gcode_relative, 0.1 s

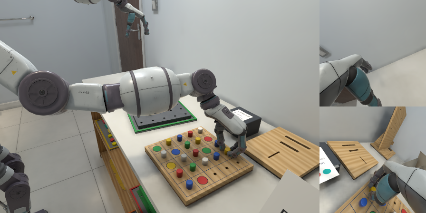R 699 -792 49, 1 1 -100, 18 -98 -1, 10, tips 21 43 153, 34 72 154, 9 74 154. L 879 -2 341, 0 0 -100, -100 0 0, 119, tips 22 14 152, 30 -130 154, 6 -130 154. Camera 174 -1078 512, 55 69 -47, 77 -64 -3

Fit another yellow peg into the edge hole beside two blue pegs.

T1 G91 G1 X0.0 Y0.0 Z0.0 A0.0 B0.0 C0.0 S0.0
T1 M100 (thumb) 0.3 -6.7 2.5
T1 M100 (index) 0.6 1.6 0.8
T1 M100 (middle) 0.3 3.7 2.2
T2 G91 G1 X0.0 Y0.1 Z0.0
